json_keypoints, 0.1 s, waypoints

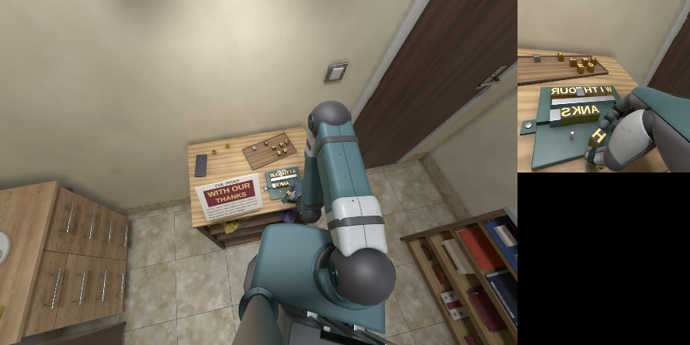R 379 137 33, 9 43 -90, 97 -23 -2, 20, tips 15 23 124, 16 71 125, 7 43 74. Base. Head 14 63. Camera 1 188 950, 44 11 -89, 24 -97 0
{"arm": {"points": [369.1, 84.5, 140.6, 360.1, 141.2, 33.5, 398.7, 132.1, 32.7], "thumb": [15.4, 22.6, 124.3], "index": [15.7, 71.1, 125.2], "middle": [6.5, 43.3, 74.3]}, "base": [0.0, 0.0, 0.000], "head": [0.245, 1.104]}

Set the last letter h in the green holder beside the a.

{"arm": {"points": [364.6, 79.0, 136.9, 360.3, 141.9, 32.9, 398.9, 130.4, 32.1], "thumb": [15.5, 22.6, 124.3], "index": [15.6, 71.8, 125.3], "middle": [6.5, 43.5, 73.6]}, "base": [0.1, 0.0, 0.000], "head": [0.243, 1.103]}
